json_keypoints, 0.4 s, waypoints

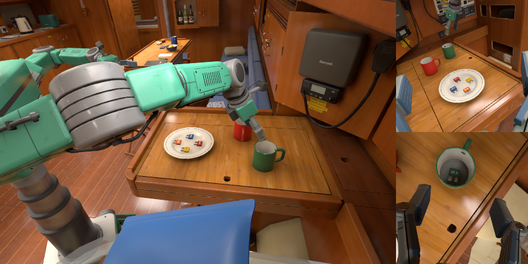R 736 -241 185, 45 -6 -89, -12 -99 1, 72. L 400 236 305, 45 -89 -7, -89 -46 2, 116. Camera 388 -687 577, 27 77 -58, 93 -37 -6
{"right": {"points": [682.0, -234.1, 292.0, 741.6, -195.6, 184.8, 730.4, -287.3, 185.4]}, "left": {"points": [345.5, 342.7, 313.0, 339.4, 205.1, 306.0, 460.4, 267.1, 303.5]}}

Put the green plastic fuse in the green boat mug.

{"right": {"points": [678.6, -234.3, 294.6, 740.2, -177.5, 186.8, 722.6, -306.3, 187.3]}, "left": {"points": [345.9, 342.8, 312.5, 339.9, 205.2, 305.2, 460.9, 267.2, 302.9]}}
